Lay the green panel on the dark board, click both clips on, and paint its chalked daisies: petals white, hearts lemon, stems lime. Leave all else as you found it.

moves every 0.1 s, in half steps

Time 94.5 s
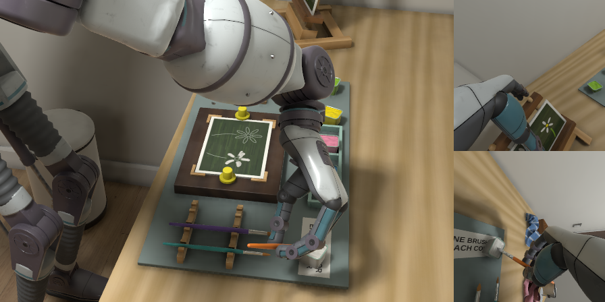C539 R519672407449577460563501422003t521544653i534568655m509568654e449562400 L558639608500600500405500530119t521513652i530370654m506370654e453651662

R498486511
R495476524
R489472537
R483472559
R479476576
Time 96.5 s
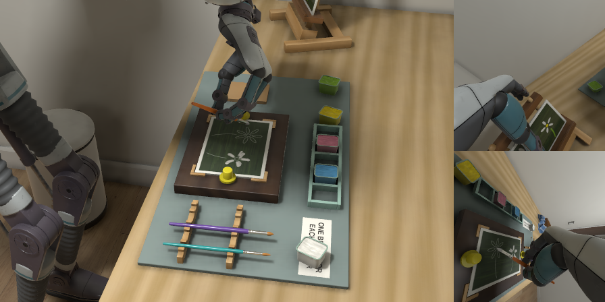C539 R496668487449576460563501422003t522544653i534568655m509568654e478559441 L558639608500600500405500530119t521513652i530370654m506370654e453651662

R498514511
R498508502
hold
hold
hold
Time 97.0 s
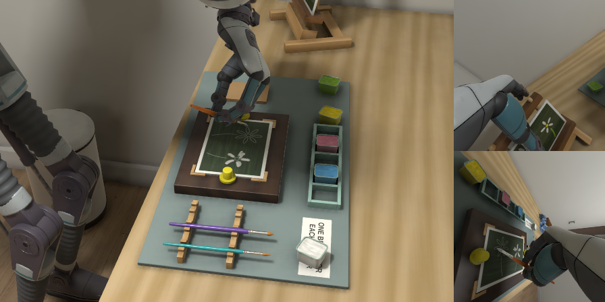C539 R495670488449576460563501422003t522544653i534568655m509568654e479561442 L558639608500600500405500530119t521513652i530370654m506370654e453651662

hold
R498504500
R496508499
R498510498
R500510498498500500500
R499506494
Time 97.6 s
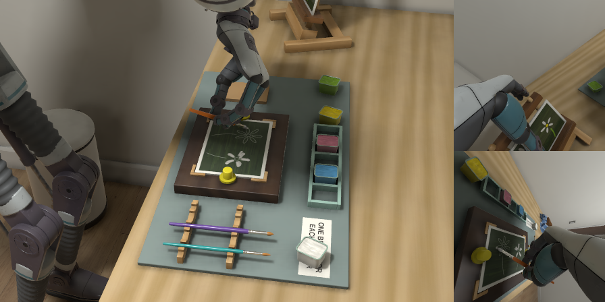C539 R495672488449576460562501422003t522544653i534568655m509568654e479562442 L558639608500600500405500530119t521513652i530370654m506370654e453651662

R498502490
R499500486
R501502485
R501500485
R502498487
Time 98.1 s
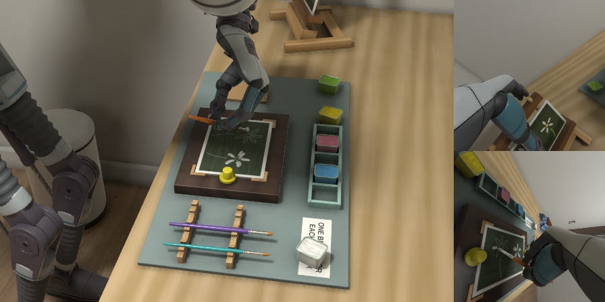C539 R495672485449576460563501422003t522544653i534567654m509568654e478562440 L558639608500600500405500530119t521513652i530370654m506370654e453651662

R501492494
R504488499
R520490508
R532496516t502516495m499493497
R525500513
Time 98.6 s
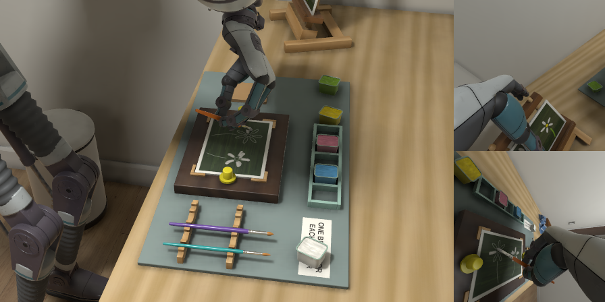C539 R498670485449576460562501422003t522544653i534568655m509568654e479561441 L558639608500600500405500530119t521513652i530370654m506370654e453651662

hold
hold
hold
R500506500
R500514500
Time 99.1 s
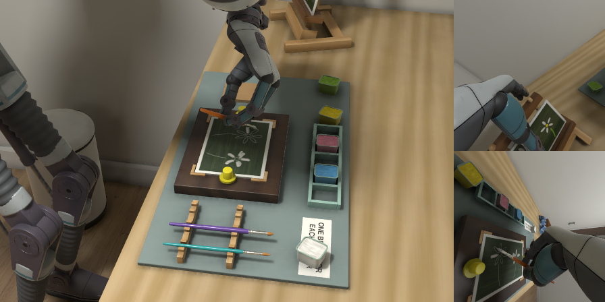C539 R500670486449576460562501422003t522544653i534568655m509568654e479561442 L558639608500600500405500530119t521513652i530370654m506370654e453651662

R497512496
R492504491
R490500490
R488500490
R490500490
